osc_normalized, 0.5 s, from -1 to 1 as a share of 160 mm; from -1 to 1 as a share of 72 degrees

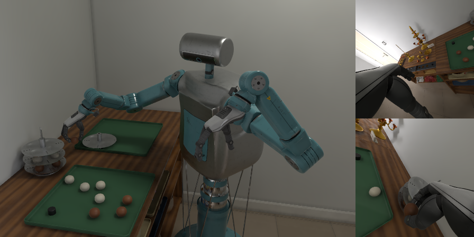R 603 -328 158, 0 0 -100, 98 -19 0, 32, tips 15 24 124, 21 70 125, 4 70 125. L 358 440 402, 0 0 -100, -100 0 0, 96, tips 15 12 123, 21 -106 124, 4 -106 125. Base. Camera 869 1100 841, -46 -80 -38, -87 49 2

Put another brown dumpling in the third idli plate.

[0.451, -0.525, 0.088, -0.004, -0.002, -0.038, 0.66, 0.000, 0.000, 0.000, 0.000, 0.000, 0.000, 0.000, 0.000, 0.000, 0.000, 0.000, 0.000, 0.000, 0.000, 0.000, -1.00, 0.000, 0.000, 0.000, 0.000, 0.000, 0.000, 0.000, 0.000, 0.000, 0.000, 0.000, 0.000]
